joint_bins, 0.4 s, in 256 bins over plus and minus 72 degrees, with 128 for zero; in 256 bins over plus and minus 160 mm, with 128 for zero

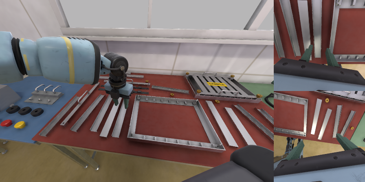R joints 57 125 -15 102 124 -99 1, 307 -548 296, 0 0 -100, 0 -100 0, 110. L joints 145 0 -119 77 -55 71 28, 520 -32 106, 0 0 -100, -59 -81 0, 44. Torso joints 382. Base. Head -16 40. Camera 205 -23 445, 74 -21 -64, -27 -96 0

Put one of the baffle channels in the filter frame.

128 128 128 128 128 128 128 255 126 126 124 124 129 125 144 102 128 128 128 128 128 128
